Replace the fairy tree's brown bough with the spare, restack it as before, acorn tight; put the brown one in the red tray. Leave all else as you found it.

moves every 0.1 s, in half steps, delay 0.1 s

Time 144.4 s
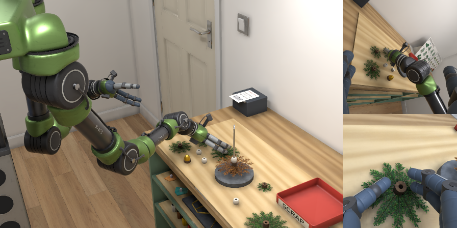C528 R538741630583554488508466406027t500478645i512521646m488522647e449691547 L455695661596522485508423437126t500575645i512426647m488426647e376703597

R499470497t500498501
R499440497501500503500i500501500
R502408490503504510500
R503390480505508517500
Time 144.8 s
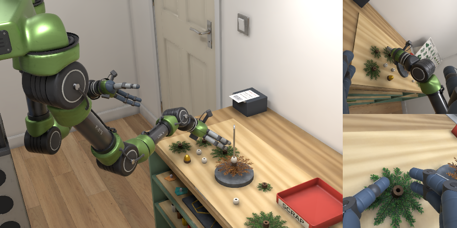C528 R538732630582556488508467406029t500476646i512522647m488522647e449691546 L455695661596522485508423437126t500575645i512426647m488426647e376703597

R505376470508514526500
R507370462509518533500
R509370457510520536500
R510376455510522538500
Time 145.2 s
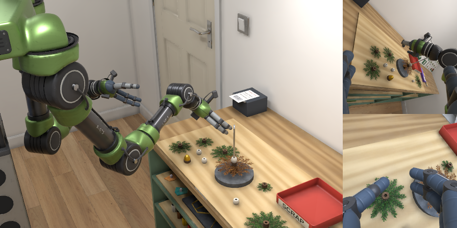C528 R539710624569570484505474404029t500476646i512522647m488522647e453689547 L455695661596522485508423437126t500575645i512426647m488426647e376703597

R510394448510522538500
R512410445511522540500
R510434448511522540500
R510450455511522540500
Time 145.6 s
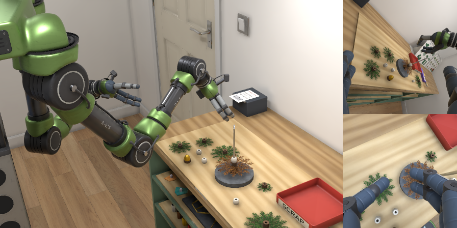C528 R540694615549586482497481402029t500476646i512522647m488522647e463684550 L455695661596522485508423437126t500575645i512426647m488426647e376703597

R509466458511522540500
R511472459511522540500
R511478459511522540500
R509480458512522538500
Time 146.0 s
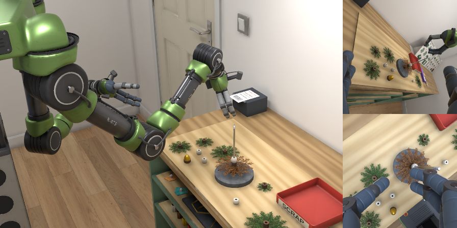C528 R542689608524596484488486402029t500476646i512522647m488522647e472679550 L455695661596522485508423437126t500575645i512426647m488426647e376703597

R509484458512520538500
R509486457512520538500
R509488457511520540500
R509490457511522540500
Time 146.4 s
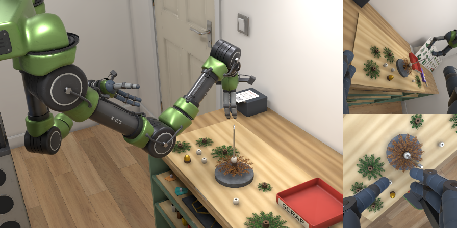C528 R543687601498599490478490403029t500476646i512522647m488522647e480675546 L455694661596522485508423437126t500575645i512426647m488426647e376703597

R509494457512520538500
R508496460511520534500
R506498466508516526500
R503498475506510519500
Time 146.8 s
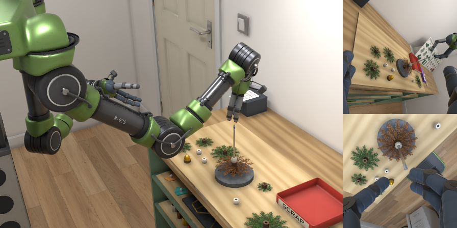C528 R544686594476597498469490406029t500476646i512522647m488522647e486673541 L455694661596522485508423437126t500575645i512426647m488426647e376703597

R501498485504506512500
hold
hold
R498498499
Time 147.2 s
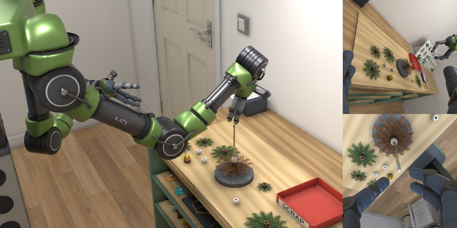C528 R544686593471596500467490406029t500476646i512522647m488522647e487672540 L455694661596522485508423437126t500575645i512426647m488426647e376703597

hold
R498502499
R498524499499498497500
R498552499
R498580499
R499600497
